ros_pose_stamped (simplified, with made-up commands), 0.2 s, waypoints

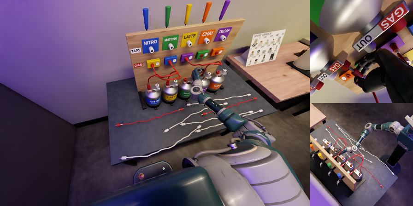R 599 -527 235, 34 -93 12, 94 34 -2, 11, tips 18 35 123, 24 61 125, 6 59 124, -10 43 56, -22 41 51. Base. Head -16 56. Camera 121 -25 720, 54 -15 -83, -28 -96 0
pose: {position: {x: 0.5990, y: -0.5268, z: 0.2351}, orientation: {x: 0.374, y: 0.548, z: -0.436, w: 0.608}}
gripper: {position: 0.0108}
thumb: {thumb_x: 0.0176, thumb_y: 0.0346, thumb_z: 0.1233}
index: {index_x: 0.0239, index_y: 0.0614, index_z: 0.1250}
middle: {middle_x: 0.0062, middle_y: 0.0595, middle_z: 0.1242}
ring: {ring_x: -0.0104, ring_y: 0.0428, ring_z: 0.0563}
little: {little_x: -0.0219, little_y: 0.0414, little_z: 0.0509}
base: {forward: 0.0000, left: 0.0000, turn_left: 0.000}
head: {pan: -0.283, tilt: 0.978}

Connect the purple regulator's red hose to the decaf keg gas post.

pose: {position: {x: 0.5975, y: -0.5279, z: 0.2349}, orientation: {x: 0.329, y: 0.579, z: -0.403, w: 0.628}}
gripper: {position: 0.0000}
thumb: {thumb_x: 0.0172, thumb_y: 0.0645, thumb_z: 0.1084}
index: {index_x: 0.0212, index_y: 0.0441, index_z: 0.1182}
middle: {middle_x: 0.0054, middle_y: 0.0471, middle_z: 0.1181}
ring: {ring_x: -0.0106, ring_y: 0.0430, ring_z: 0.0561}
little: {little_x: -0.0212, little_y: 0.0415, little_z: 0.0515}
base: {forward: 0.0001, left: 0.0000, turn_left: 0.000}
